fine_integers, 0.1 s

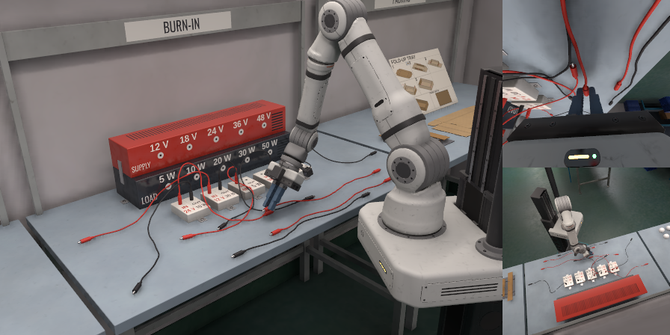R 388 -242 47, 52 32 -79, -59 81 -6, 11. Base. Camera 547 1020 708, -8 -92 -39, -99 10 -4
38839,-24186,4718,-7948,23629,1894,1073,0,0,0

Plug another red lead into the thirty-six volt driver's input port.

38382,-25697,9077,-10653,23670,-45,0,23,-1,1
